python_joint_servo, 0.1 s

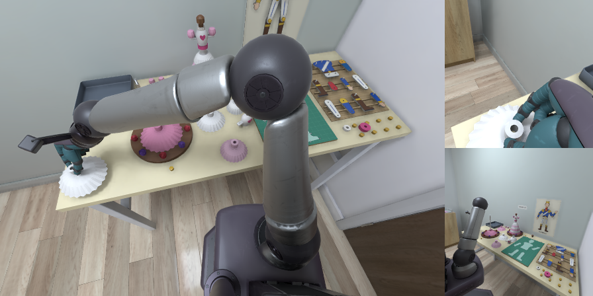R joints -36 30 41 91 -6 22 23, 213 580 80, -41 26 -88, 54 84 0, 9, tips 15 29 124, 16 63 125, 6 44 69, -10 40 61, -21 39 55. Torso joints 437. Base. Camera 9 158 547, 52 1 -86, 3 -100 0
arm.servo_j([-0.635, 0.524, 0.715, 1.596, -0.098, 0.378, 0.395])
arm.gripper.move(0.009)
arm.move_thumb(0.015, 0.029, 0.124)
arm.move_index(0.016, 0.063, 0.125)
arm.move_middle(0.006, 0.044, 0.069)
arm.move_ring(-0.010, 0.040, 0.061)
arm.move_little(-0.021, 0.039, 0.055)
torso.move(0.437)
base.move(0.000, 0.000, 0.000)

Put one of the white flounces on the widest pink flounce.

arm.servo_j([-0.550, 0.425, 0.777, 1.538, -0.034, 0.533, 0.374])
arm.gripper.move(0.000)
arm.move_thumb(0.016, 0.041, 0.121)
arm.move_index(0.017, 0.053, 0.122)
arm.move_middle(0.006, 0.044, 0.066)
arm.move_ring(-0.010, 0.040, 0.058)
arm.move_little(-0.021, 0.039, 0.053)
